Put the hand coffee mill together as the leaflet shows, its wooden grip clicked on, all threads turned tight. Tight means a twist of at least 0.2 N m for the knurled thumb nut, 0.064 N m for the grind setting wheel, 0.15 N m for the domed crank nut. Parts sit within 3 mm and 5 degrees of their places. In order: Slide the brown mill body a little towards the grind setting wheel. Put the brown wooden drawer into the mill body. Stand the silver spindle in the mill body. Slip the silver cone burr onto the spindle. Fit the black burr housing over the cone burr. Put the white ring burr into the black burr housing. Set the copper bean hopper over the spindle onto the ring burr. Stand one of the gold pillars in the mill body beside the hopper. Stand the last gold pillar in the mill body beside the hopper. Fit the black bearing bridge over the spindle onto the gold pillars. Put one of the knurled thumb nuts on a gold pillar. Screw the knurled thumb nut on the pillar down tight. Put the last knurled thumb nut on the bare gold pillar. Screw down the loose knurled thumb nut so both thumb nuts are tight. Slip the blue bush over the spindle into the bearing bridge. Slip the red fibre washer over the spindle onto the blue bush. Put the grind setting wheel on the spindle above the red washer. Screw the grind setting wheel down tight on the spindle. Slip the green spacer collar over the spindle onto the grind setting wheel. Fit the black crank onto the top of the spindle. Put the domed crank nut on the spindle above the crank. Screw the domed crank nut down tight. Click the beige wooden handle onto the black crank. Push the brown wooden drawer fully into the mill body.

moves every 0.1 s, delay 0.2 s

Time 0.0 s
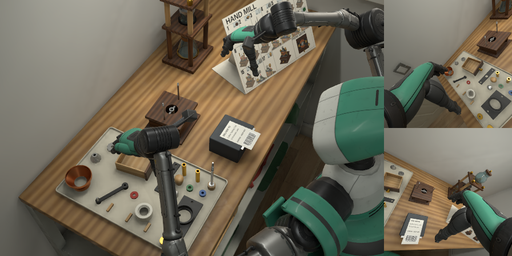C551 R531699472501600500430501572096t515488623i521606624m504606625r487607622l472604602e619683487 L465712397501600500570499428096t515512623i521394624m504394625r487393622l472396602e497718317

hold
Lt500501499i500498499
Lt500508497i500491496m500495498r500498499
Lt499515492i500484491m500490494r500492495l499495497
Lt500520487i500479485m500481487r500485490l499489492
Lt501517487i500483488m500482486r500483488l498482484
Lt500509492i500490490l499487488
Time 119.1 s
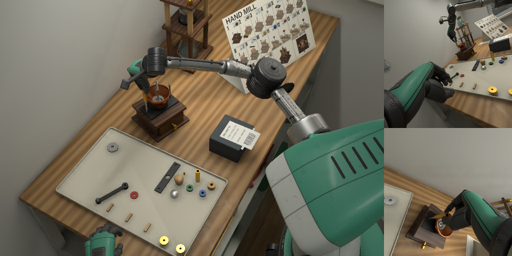C551 R457741485510599510434500575003t515533624i516556626m507545563r490543556l478542551e551714470 L447759364514584553521550416016t515468624i521438625m504438625r487437622l472435609e501756263

R500519500t503510498
R500519500e502503502
R500515500
R501511500t501511497i502490497
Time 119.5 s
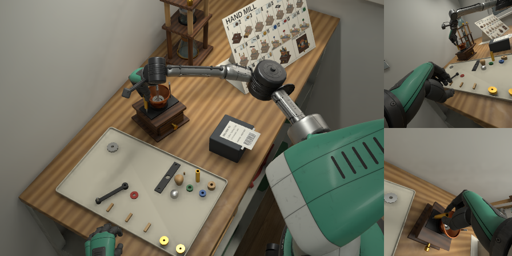C551 R457749485510599510434500575003t516532625i516555626m507545563r490543556l478542551e552717471 L447759364514584553521550416016t515468624i521438625m504438625r487437622l472435609e501755263

hold
R500502500
hold
hold
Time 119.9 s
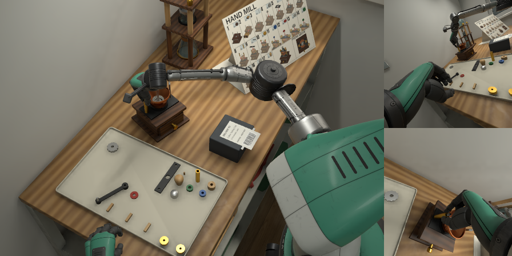C551 R457752485510599509434500575003t516533625i517556626m507545562r490543556l478542551e552717471 L447759364514584553521550416016t515468624i521438625m504438625r487437622l472435609e501755263

hold
R500500500
R500502500
R500503500
R500503500
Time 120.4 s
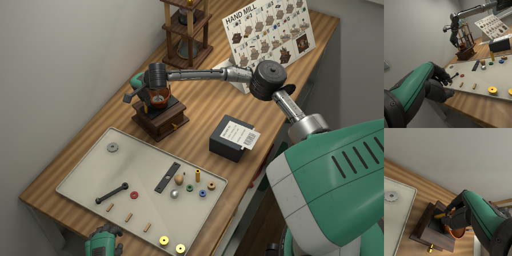C551 R457753485510599509434500575003t516533625i517556626m507545562r490543556l478542551e552718471 L447759364514584553521550416016t515468624i521438625m504438625r487437622l472435609e501755263

R500502500
hold
hold
Rt500505498i500495498
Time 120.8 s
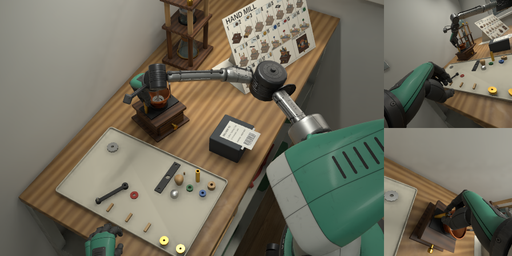C551 R457753485510599510434499575002t515533625i517556626m507545562r490543556l478542551e552718472 L447759364514584553521550416016t515468624i521438625m504438625r487437622l472435609e501755263

Rt501500500i500501500
Rt500499500
Rt500499500i500502500
Rt500498500i500502500
Rt500497500i500503500
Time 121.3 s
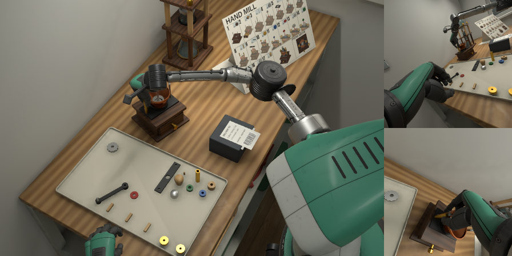C551 R457754485510599509434500575005t515531625i516557626m507545562r490543556l478542551e552718472 L447759364514584553521550416016t515468624i521438625m504438625r487437622l472435609e501755263

Rt500494500i499508500m500499504r500498504l500498503
Rt500497499i499506499r500499504l500499503
Rt500501499m500499508r500498507l501498506
Rt500503500l501500504
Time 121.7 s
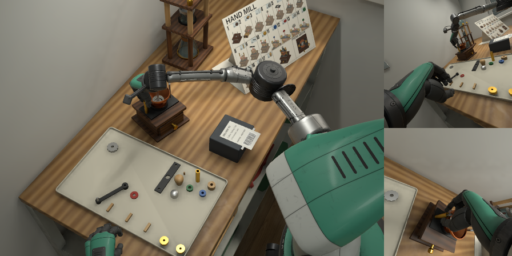C551 R457754485510599509434500575013t515526625i516564626m507544566r490542559l478541553e552718472 L447759364514584553521550416016t515468624i521438625m504438625r487437622l472435609e501755263

Rr500500503l500500503
Rm499500502r500500502l500500502
Rm499500502r500500502
Rm500500502
Rm500500502r500500502l500500501
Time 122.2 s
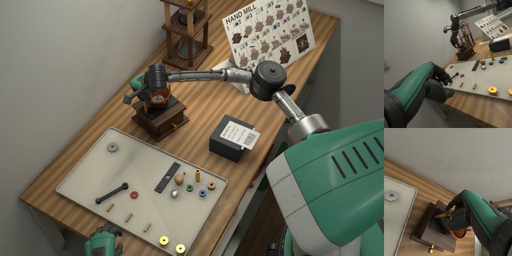C551 R457754485510599509434500575010t515529625i516565625m506543572r490541565l478540558e552718472 L447759364514584553521550416016t515468624i521438625m504438625r487437622l472435609e501755263

R501494500
R501485500l500499501
R502473497t500495500i500504500
R505461493l501499501
R513467484501500499500l501500500
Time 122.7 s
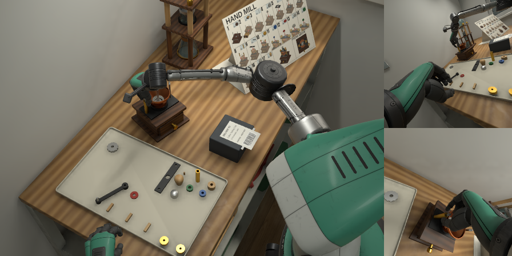C551 R458750485510599509434500575010t515529625i516565625m506543574r490541566l478539559e552716471 L447759364514584553521550416016t515468624i521438625m504438625r487437622l472435609e501755263

R522488471502499498500
R529508462502499498500e515500508
R531517459502499498500
R532518459501499498500
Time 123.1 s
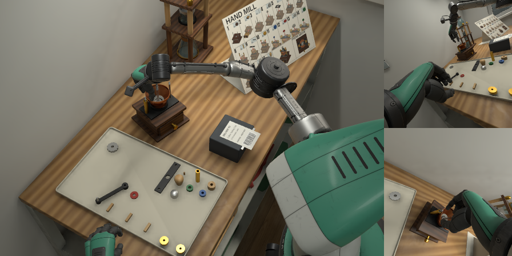C551 R465741474511599512433499575017t515524625i516569625m506543574r490541566l479539559e556714472 L447759364514584553521550416016t515468624i521438625m504438625r487437622l472435609e501755263

R532520459501499497500
R532520459501499497500
R531520459501499497500
R531519458e500501500
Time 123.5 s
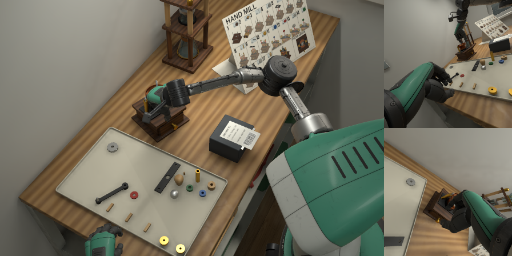C551 R478749457514598515432498574017t515524625i516569625m506543574r490541566l479539559e560716475 L447759364514584553521550416016t515468624i521438625m504438625r487437622l472435609e501755263

R532519458501499497500e497500499
R532519459e494498497
R530519460501499497500e491491495
R526516465e490485493
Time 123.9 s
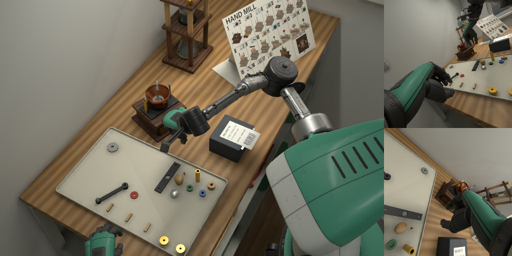C551 R491756441516597517431499573017t515524625i516569625m506543574r490541566l479539559e560717475 L447759364514584553521550416016t515468624i521438625m504438625r487437622l472435609e501755263

R521513472501500498500e490486493
R515509481e493487494 Le500498500
R510506488e496489495
R506503494500500499500e498493497
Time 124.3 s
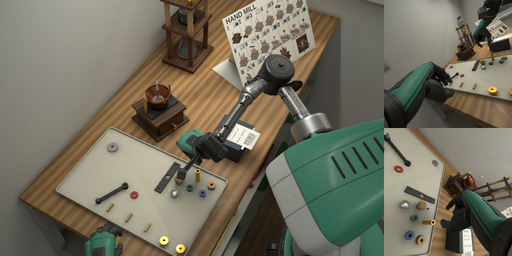C551 R499762429518597518431499572017t515524625i516569625m506543574r490541566l479539559e556711472 L447759364514583553521550416016t515468624i521438625m504438625r487437622l472435609e501755263

R502500497
hold
hold
hold
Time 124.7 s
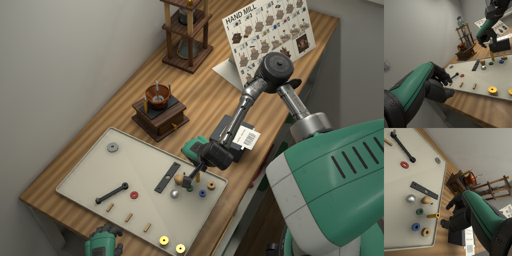C551 R501762427519596519431499572017t515524625i516569625m506543574r490541566l479539559e555709471 L447759364514584553521550416016t515468624i521438625m504438625r487437622l472435609e501755263

R500507500e500499500
R500515500e500498500
R500522500e498499499
R500523500499499500500
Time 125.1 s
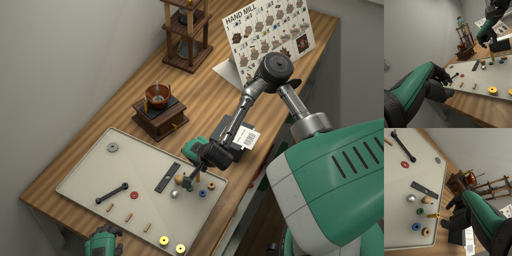C551 R501764427519596518431500572017t515524625i516569625m506543574r490541566l479539559e555709471 L447759364514584553521550416016t515468624i521438625m504438625r487437622l472435609e501755263

R499516500
R500509500500500500500
hold
hold
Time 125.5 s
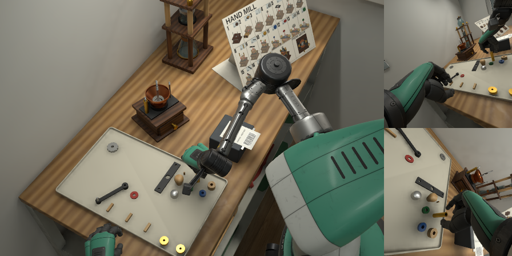C551 R501772427519597518430500572017t515524625i516569625m506543574r490541566l479539559e554710471 L447759364514584553521550416016t515468624i521438625m504438625r487437622l472435609e501755263

hold
Rt500507500i500496500
hold
Rt500507500i500495500
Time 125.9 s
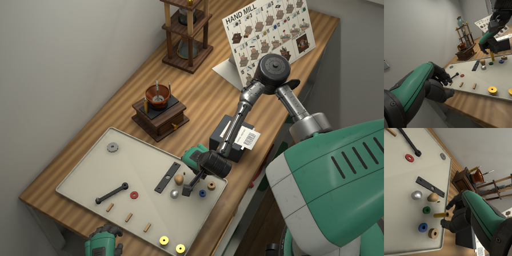C551 R501773427519597518431500572013t515527625i516567625m506543574r490541566l479539559e554710471 L447759364514584553521550416016t515468624i521438625m504438625r487437622l472435609e501755263

Rt500505500i500495500
Rt500505500i500495500
Rt500505500i500495500
Rt500505500i500495500
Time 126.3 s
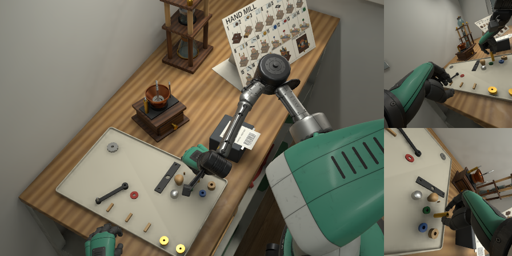C551 R501773427519597518431500572003t515534625i516561626m506543574r490541566l479539559e554710471 L447759364514584553521550416016t515468624i521438625m504438625r487437622l472435609e501755263

Rt500502499i500499499
Rt500506498i501495498r500500499l500500499
Rt500510497i501491497m500500497r500500497l500500497
Rt501509497
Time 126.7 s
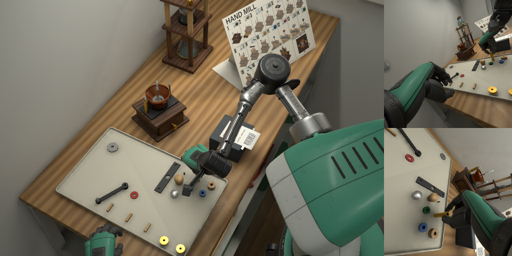C551 R501773427519597518431500572001t515536625i516560625m506543574r490541566l479539559e554710471 L447759364514584553521550416016t515468624i521438625m504438625r487437622l472435609e501755263

Rm500500497r500500497l501500497
Rm500500497r500500497l501501498
Rm500500497l501501498
Rm500500497r500500497l500500498
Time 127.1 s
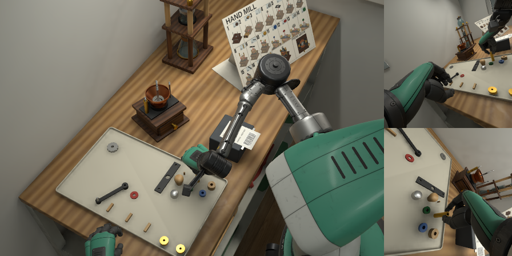C551 R501773427519597518431500572001t515536624i516559625m506544569r490541562l479540555e554710471 L447759364514584553521550416016t515468624i521438625m504438625r487437622l472435609e501755263

R500496500
R501491500m500500497r500500497l500500498
R499482504
R497472510
R493465521m500500497r499501498l500501499
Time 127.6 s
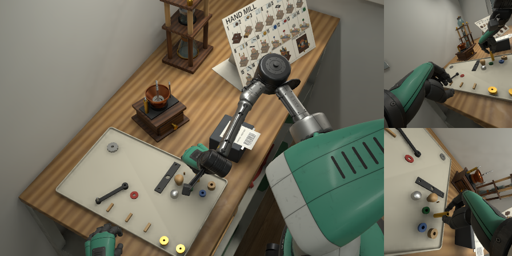C551 R501769428519597518431500572001t515536624i516559625m506544566r491540558l479540553e555710471 L447759364514584553521550416016t515468624i521438625m504438625r487437622l472435609e501755263

R490464532500499500500
R487467543e528499510
R485471549500499500500m500501499r500501499l500501499e526502509
R484474551501499500500e522502507
